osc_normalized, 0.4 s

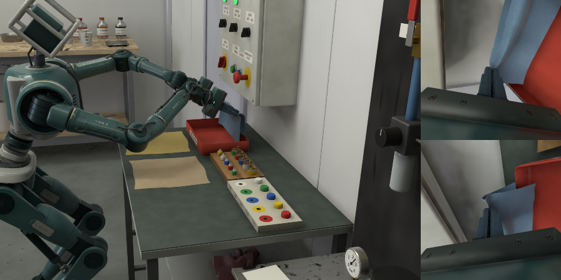R 741 -97 150, 88 0 -47, -47 -1 -88, 2. L 736 90 151, 89 0 -46, -46 -1 -89, 2. Base. Camera 197 -1794 679, 24 91 -34, 97 -25 1

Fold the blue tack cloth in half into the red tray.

[0.032, 0.000, -0.027, -0.002, -0.016, -0.001, 0.93, 0.033, 0.000, -0.019, 0.002, -0.016, 0.001, 0.93, 0.000, 0.000, 0.000]
